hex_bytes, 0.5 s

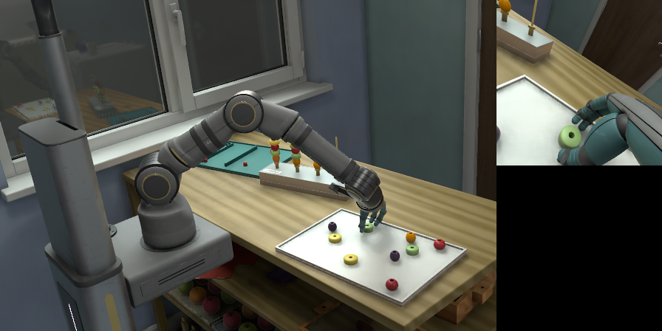R 226 720 1305, -21 95 23, 74 0 68, 37, tips 13 15 105, 20 64 105, 5 64 105. Base. Camera 746, -5 37 93, 99 12 0

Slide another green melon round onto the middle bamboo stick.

80680181D800800800BC880284C8018007A28018007B2801800800800
